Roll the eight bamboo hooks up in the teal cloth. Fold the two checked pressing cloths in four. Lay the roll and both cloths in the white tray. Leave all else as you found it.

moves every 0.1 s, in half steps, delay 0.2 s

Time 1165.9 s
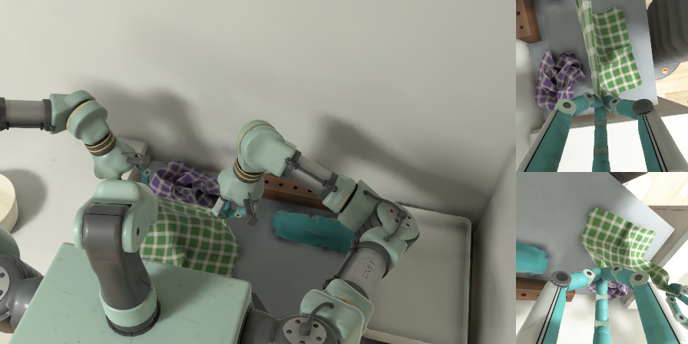C549 R483764452471596507409471530000t500491643i507502642m493504642e556727410 L433763464532594492507490401000t500510644i507500642m498496641e355683437

R509512528 L509512528502502502500
R509512526500500498500 L509510528
R509510526 L509510526
R509508524500500498500 L507508522502500502500
R505504516 L505506514
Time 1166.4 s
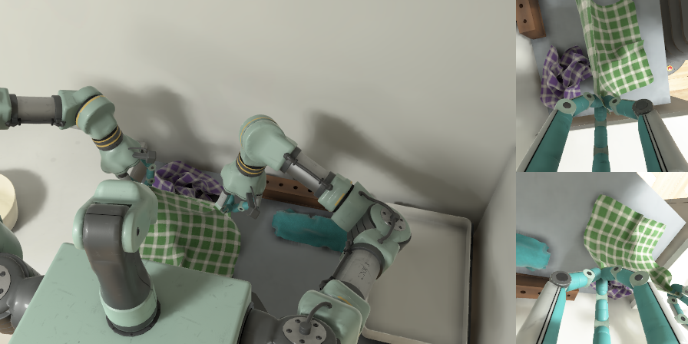C549 R484766457472596506409472531000t500491643i507502642m493504642e553730411 L435766470531595493506490401000t500510644i507500642m498496641e360684440

L504500508
R502498500
hold
hold
R502500494504500500500 L499504488
R502504490506500498500 L497510480502498502500
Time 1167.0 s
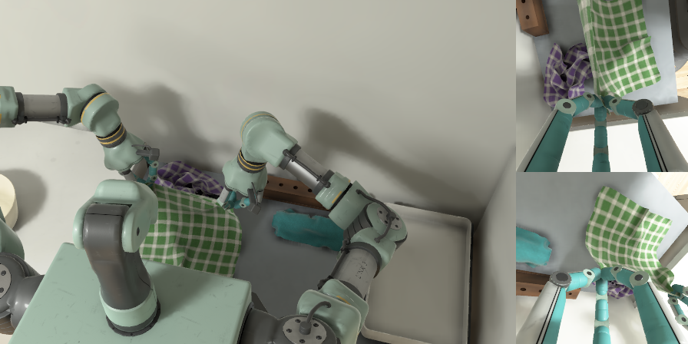C549 R485767460473596506409473531000t500491643i507502642m493504642e552730411 L435767472530595493506491401000t500510644i507500642m498496641e361685441

R501508486508500496500 L495514472504498502500
R501510482508502496500 L495514468504498502500
R499510480508502496500 L495514468506498502500
R501512480508502496500 L497516468
R501512480506500496500 L497518470504498502500e500500500
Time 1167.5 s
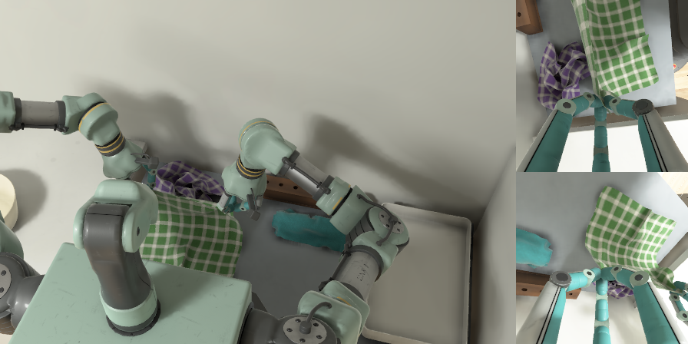C549 R485769457475596512409473530000t500491643i507502642m493504642e553732410 L434770467529596496508494401000t500510644i507500642m498496641e359686440

R501514478506500496500 L497518470504498502500
R499514476508500496500 L497518468504496502500
R497516474508500496500 L497516468506496502500
R497516474508502496500 L497518468
R497518472508502496500 L497518468506498502500
